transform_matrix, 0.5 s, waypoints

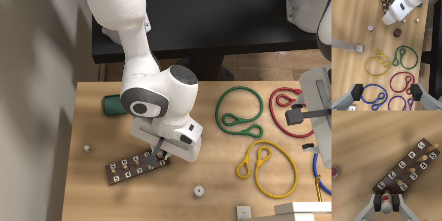R 575 -265 844, 42 -23 -88, -50 -87 0, 19. L 597 47 1078, -5 -37 -93, -100 -5 7, 80. Camera 780 -267 1688, -37 3 -93, 8 100 0
right matrix: 0.761 -0.496 0.417 0.575 -0.437 -0.868 -0.235 -0.265 0.479 -0.004 -0.878 0.844; gripper: 0.019
left matrix: 0.077 -0.996 -0.046 0.597 -0.928 -0.054 -0.369 0.047 0.365 0.071 -0.928 1.078; gripper: 0.080

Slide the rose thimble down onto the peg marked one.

right matrix: 0.761 -0.497 0.417 0.575 -0.438 -0.868 -0.235 -0.267 0.479 -0.004 -0.878 0.837; gripper: 0.009
left matrix: 0.076 -0.996 -0.046 0.597 -0.928 -0.054 -0.369 0.047 0.365 0.071 -0.928 1.078
